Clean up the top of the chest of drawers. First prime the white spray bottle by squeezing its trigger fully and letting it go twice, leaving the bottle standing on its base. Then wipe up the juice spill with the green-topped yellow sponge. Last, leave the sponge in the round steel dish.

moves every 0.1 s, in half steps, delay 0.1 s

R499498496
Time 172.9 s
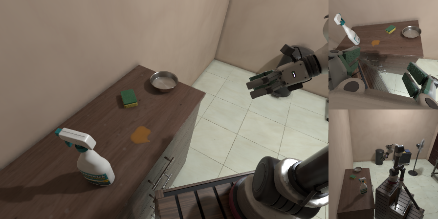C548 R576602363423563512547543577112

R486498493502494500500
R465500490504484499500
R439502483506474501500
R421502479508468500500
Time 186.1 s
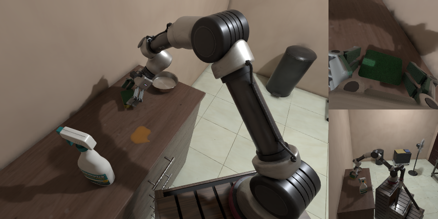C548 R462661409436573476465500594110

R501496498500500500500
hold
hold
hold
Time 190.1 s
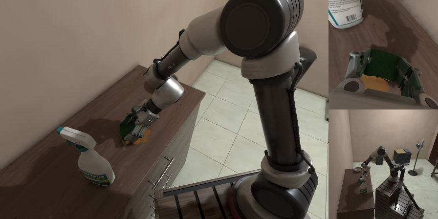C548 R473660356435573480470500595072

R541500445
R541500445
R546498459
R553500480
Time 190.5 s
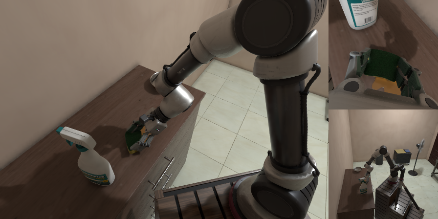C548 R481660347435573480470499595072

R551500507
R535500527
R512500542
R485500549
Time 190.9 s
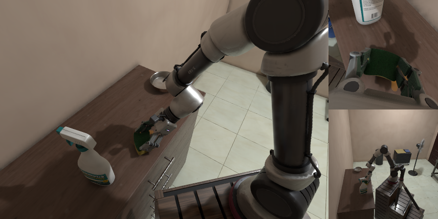C548 R488660350435573479470500595072

R467500553
R459498553
R459498555
R459498555
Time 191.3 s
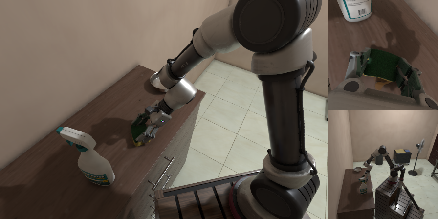C548 R481660361435573479470501595073

R473500553
R494500553
R520498543
R541498525
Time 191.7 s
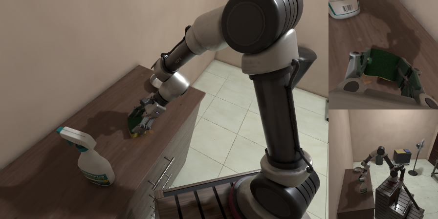C548 R478660370435573479470501595072

R549498497
R547500471
R543500453
R543498447
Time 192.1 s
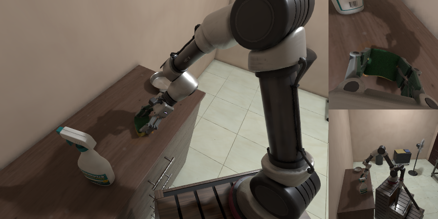C548 R486660368435573480470500595072

R541498447
R538500452
R528500463
hold
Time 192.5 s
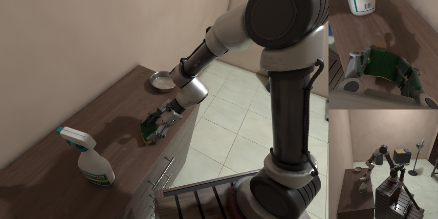C548 R494660359435573480470500595072

hold
hold
R503470503
R503440514
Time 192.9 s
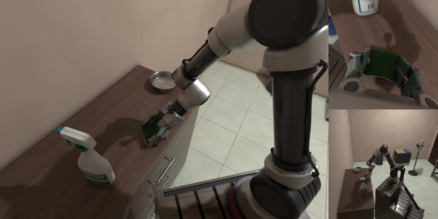C548 R495660357435573480470500595072

R505420540500506500500
R510424570500516500500
R512444596500524500500
R515466609500530500500
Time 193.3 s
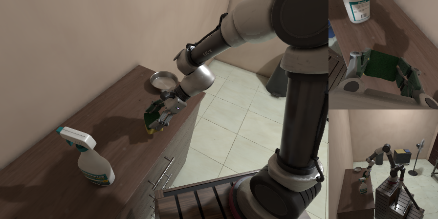C548 R497646367434573484477500597072

R515482618500532500500
R515484620502534500500
R515484620502534500500
R515484620502536500500
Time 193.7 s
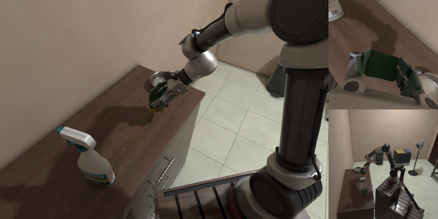C548 R499642391432573498498501600072

R517484619502534501500
R517484619502534501500
R517484619502534500500
R515488618502534500500
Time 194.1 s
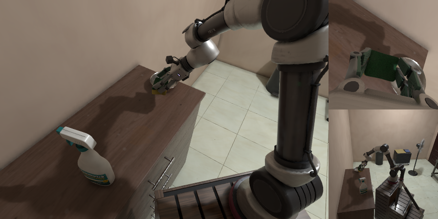C548 R503639418434573516523500597072

R515500607502526500500
R513512593502518500500
R510518570
R504518546
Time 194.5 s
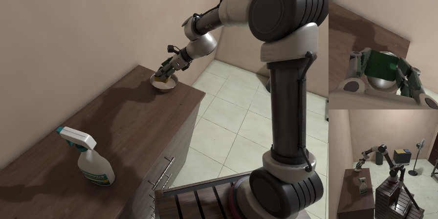C548 R505641437437574524536500593072

R503512522500502502500
hold
hold
R500496498502500500500
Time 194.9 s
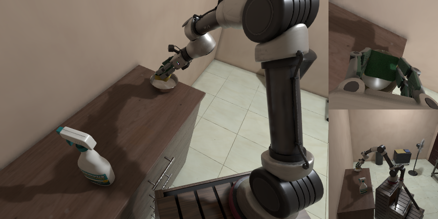C548 R505642440436573525537501593072

hold
R500506498
R500524498
R500542498
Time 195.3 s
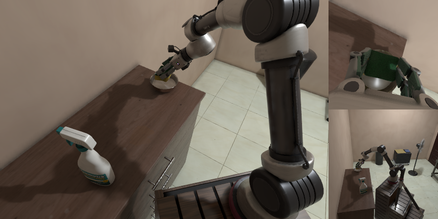C548 R505644440436573525537500593072

R500548500
R500546498
R500538498
R501526498
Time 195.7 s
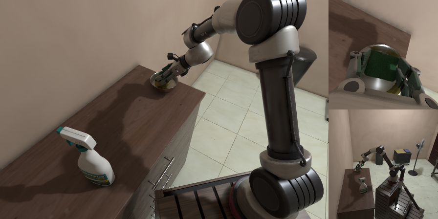C548 R505653440436573525536500593072

hold
hold
hold
R500500498500500500528
